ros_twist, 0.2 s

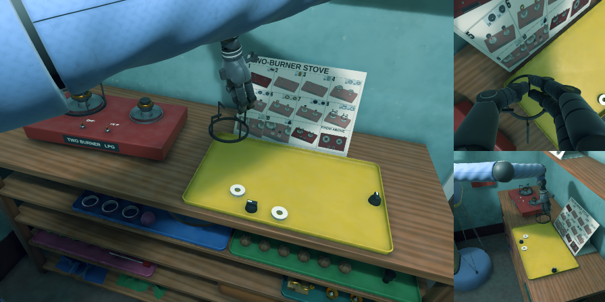R 874 -334 177, 19 -17 -97, -64 -77 1, 0, tips 0 -11 176, 15 9 177, -15 10 178. Base. Camera 13 -562 677, 75 24 -61, 33 -94 5

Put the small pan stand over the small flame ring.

twist: {linear: {x: 0.002, y: 0.229, z: 0.060}, angular: {x: 0.01, y: 0.02, z: 0.05}}
gripper: {position: 0.000}
thumb: {thumb_x: 0.000, thumb_y: 0.000, thumb_z: 0.000}
index: {index_x: 0.000, index_y: 0.000, index_z: 0.000}
middle: {middle_x: 0.000, middle_y: 0.000, middle_z: 0.000}
cmd_vel: {linear: {x: 0.000, y: 0.000}, angular: {z: 0.00}}
